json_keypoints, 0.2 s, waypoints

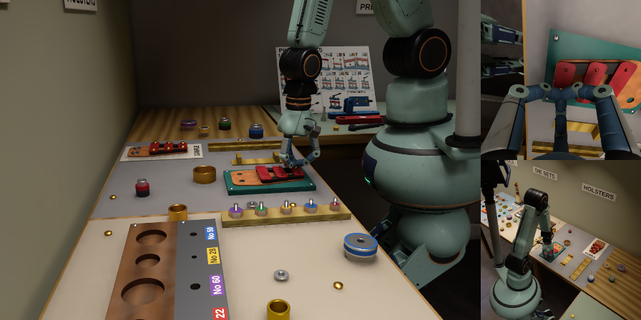R 260 136 31, 0 -1 -100, 100 -7 0, 0, tips 0 -6 130, 6 4 131, -6 3 130. Base. Camera 271 1074 379, 13 -93 -33, -99 -13 0
{"arm": {"points": [259.7, 136.4, 151.2, 250.3, 136.5, 31.2, 270.2, 135.1, 31.3], "thumb": [0.0, -5.5, 130.1], "index": [5.8, 3.8, 130.6], "middle": [-5.9, 3.5, 130.4]}, "base": [0.0, 0.0, 0.000]}

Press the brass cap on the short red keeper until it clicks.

{"arm": {"points": [259.9, 136.1, 158.4, 240.7, 136.6, 38.3, 279.9, 133.9, 38.5], "thumb": [0.0, -19.8, 133.0], "index": [16.4, 9.2, 132.5], "middle": [-16.9, 10.0, 132.3]}, "base": [0.0, 0.1, 0.000]}
